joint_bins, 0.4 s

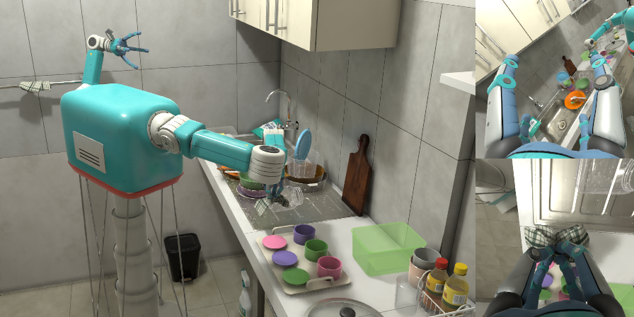R joints 18 84 -26 124 81 -84 113, 330 -418 139, 1 1 -100, 32 -95 -1, 2, tips 0 -7 124, 12 0 124, 0 9 124, -11 0 123. L joints 32 57 39 103 -53 90 -100, 363 383 549, 34 -94 -7, -92 -35 20, 126, tips 0 73 123, 73 0 123, 0 -73 123, -73 0 123. Torso joints 497. Base. Camera -841 -1371 921, 66 64 -39, 69 -72 0

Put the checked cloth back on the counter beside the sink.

137 83 96 102 84 130 131 0 128 128 128 128 128 128 128 128 128 128 128 128 128 128 128 128 128 128 128 255 128 128 128 128 128 128 128 128 128 128 128 128 128 128 128 128
